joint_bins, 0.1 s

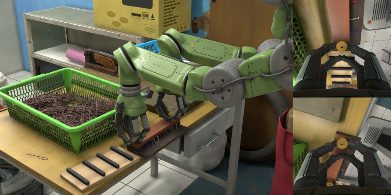R joints -24 -5 43 64 135 127 -35, 468 -25 49, 0 0 -100, -97 -24 0, 21, tips 18 -18 146, 18 19 146, -18 6 142, -18 -6 142. L joints -4 -19 67 47 39 -117 35, 484 168 50, 0 0 -100, -99 15 0, 21, tips 19 17 147, 18 -20 147, -18 -6 143, -18 5 143. Torso joints 736. Base. Camera -127 933 621, 54 -74 -41, -81 -58 -1

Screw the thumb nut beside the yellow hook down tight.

129 130 130 124 128 128 170 13 128 128 128 128 128 128 128 128 128 128 128 128 127 133 121 133 131 122 90 13 128 128 128 128 128 128 128 128 128 128 128 128 126 128 128 128
